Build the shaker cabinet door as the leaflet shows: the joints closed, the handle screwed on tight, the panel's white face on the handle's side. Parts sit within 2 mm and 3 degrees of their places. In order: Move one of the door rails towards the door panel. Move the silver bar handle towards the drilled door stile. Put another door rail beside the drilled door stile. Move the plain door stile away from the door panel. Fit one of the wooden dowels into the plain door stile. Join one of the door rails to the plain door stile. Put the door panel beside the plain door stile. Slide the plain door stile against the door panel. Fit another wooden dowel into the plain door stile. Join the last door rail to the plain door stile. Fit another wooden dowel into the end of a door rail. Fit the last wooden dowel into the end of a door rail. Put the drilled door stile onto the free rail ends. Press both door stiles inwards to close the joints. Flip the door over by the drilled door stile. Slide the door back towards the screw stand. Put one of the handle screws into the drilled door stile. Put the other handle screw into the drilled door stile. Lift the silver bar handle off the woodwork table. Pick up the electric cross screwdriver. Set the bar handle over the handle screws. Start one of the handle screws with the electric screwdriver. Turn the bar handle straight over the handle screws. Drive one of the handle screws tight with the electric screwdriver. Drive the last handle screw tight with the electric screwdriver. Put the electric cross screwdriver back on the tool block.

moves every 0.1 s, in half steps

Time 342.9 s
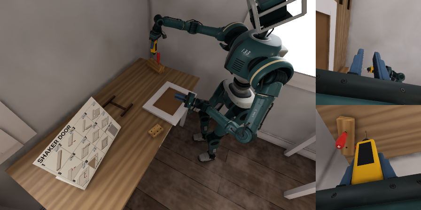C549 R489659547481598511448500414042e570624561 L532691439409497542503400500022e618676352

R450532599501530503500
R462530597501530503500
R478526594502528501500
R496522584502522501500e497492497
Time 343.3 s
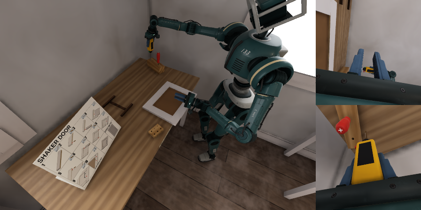C549 R482666567484598515432500427042e566623557 L532691439409497542503400500022e618676352

R513518573501516503500e511496517
R524514567499514502500
R529514560500514500500
R522510544500510500500
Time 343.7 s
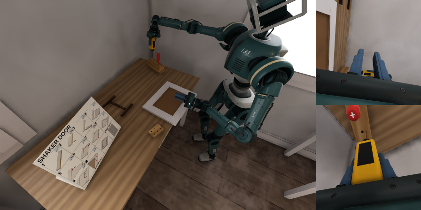C549 R487669580485597517424500434042e569623560 L532691439409497542503400500022e618676352

R515506529500506500500
R509502516
hold
hold
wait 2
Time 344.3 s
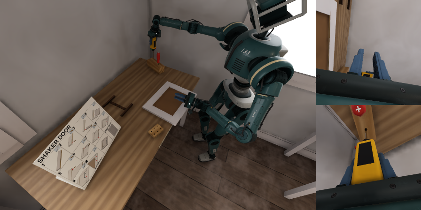C549 R489670583485597517423500436042e571624562 L532691439409497542503400500022e618676352

hold
R501496498
hold
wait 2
R500510500502502501500
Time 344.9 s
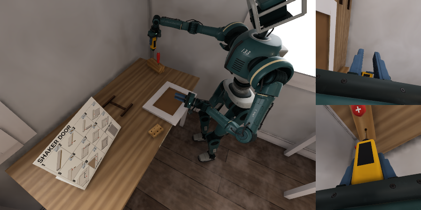C549 R489670583485597517423500436042e571624562 L532691439409497542503400500022e618676352

R499522502
R499526502502500501500
R499524502502500501500
R500522500
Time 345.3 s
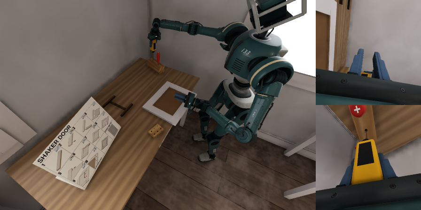C549 R488676584485597519423500436042e571626562 L532691439409497542503400500022e618676352

R500522500
R500526500
R500530500
R500544500
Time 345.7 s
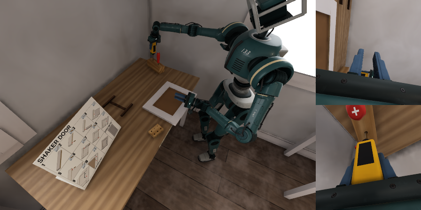C549 R488682584485597519423500436042e571628561 L532691439409497542503400500022e618676352

R503554499
R502548501
R500534500
R500518500
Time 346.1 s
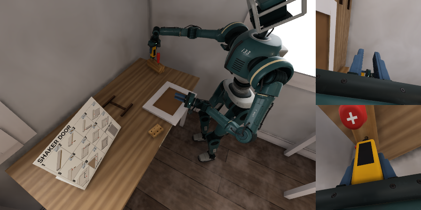C549 R488692584485597518423500436042e571632560 L532691439409497542503400500022e618676352

R501508498
hold
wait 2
R502498501
R502502501500500500530
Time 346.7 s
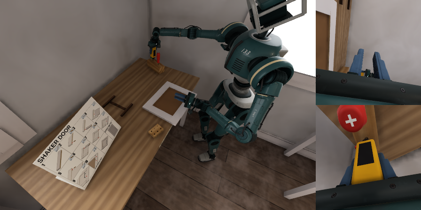C549 R488693583485597519423500436042e570633559 L532691439409497542503400500022e618676352

hold
hold
hold
R500500500
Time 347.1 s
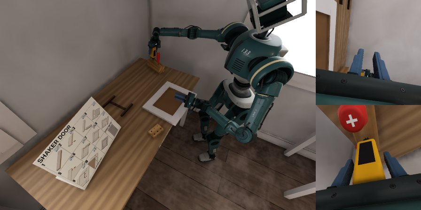C549 R489693584485597519423500436071e571633559 L532691439409497542503400500022e618676352

hold
hold
hold
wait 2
R500494500
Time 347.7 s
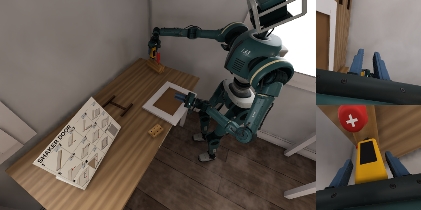C549 R489693584485597519423500436072e570633559 L532691439409497542503400500022e618676352

R501464498
R503432497
R504414495e508462520
R505414493
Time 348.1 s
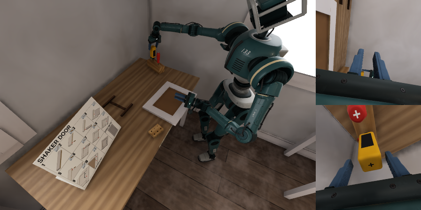C549 R489679583485597519423500436072e572628562 L532691439409497542503400500022e618676352

R513420483
R524428470
R544452446
R562474425
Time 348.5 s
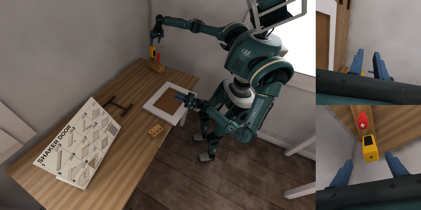C549 R496666574484597519423500436072e577624568 L532691439409497542503400500022e618676352

R573488414
R569490417
R555492433
R536496454
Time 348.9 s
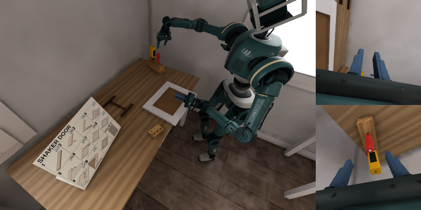C549 R509663559484597519423500436072e586625574 L532691439409497542503400500022e618676352

R517500477
hold
hold
hold
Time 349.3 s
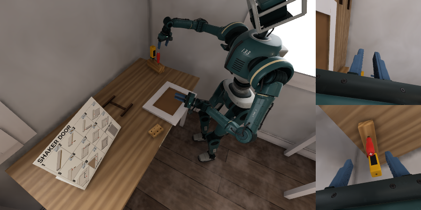C549 R510664557485597519423500436072e587625575 L532691439409497542503400500022e618676352

R500500500
hold
hold
hold
